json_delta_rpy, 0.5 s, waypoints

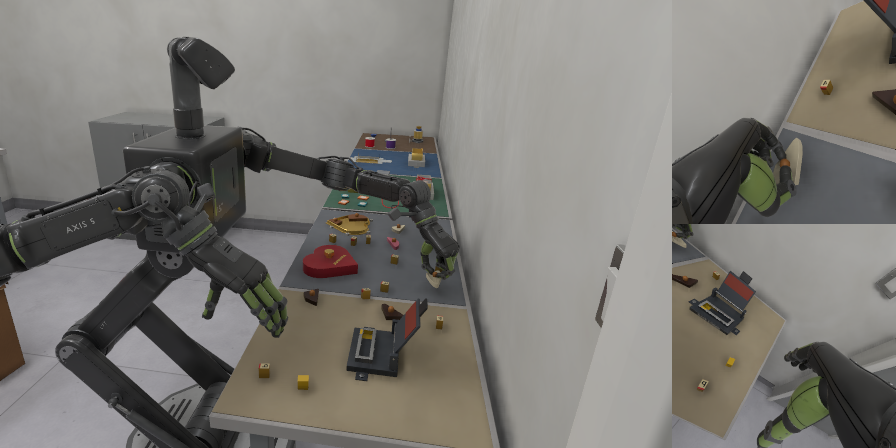R 289 -423 202, 0 0 -100, 100 -1 0, 96, tips 15 -12 123, 21 106 124, 4 106 125, -13 107 122, -28 104 102. L 625 74 39, 0 -1 -100, -79 62 -1, 2, tips 18 -34 106, 18 -58 108, 6 -44 67, -9 -40 59, -21 -39 54. Base. Camera 513 -1000 611, -13 92 -38, 99 15 3

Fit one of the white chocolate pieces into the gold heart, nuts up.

{"right": {"position": {"x": -0.7, "y": 0.5, "z": 0.5}, "rotation": {"roll": -0.1, "pitch": -0.1, "yaw": 0.0}, "thumb": {"thumb_x": 0.0, "thumb_y": 0.1, "thumb_z": 0.0}}, "left": {"position": {"x": -74.1, "y": 94.6, "z": 26.4}, "rotation": {"roll": -0.1, "pitch": 0.1, "yaw": 8.0}, "grip": 0.00, "thumb": {"thumb_x": 0.6, "thumb_y": -5.7, "thumb_z": -2.6}, "index": {"index_x": 1.0, "index_y": 5.8, "index_z": -2.8}, "middle": {"middle_x": 0.0, "middle_y": 0.0, "middle_z": -3.8}, "ring": {"ring_x": -1.0, "ring_y": -0.1, "ring_z": -2.1}, "little": {"little_x": 0.3, "little_y": -0.3, "little_z": -1.5}}, "base": {"forward": -0.2, "left": 0.2, "turn_left": 0.0}}
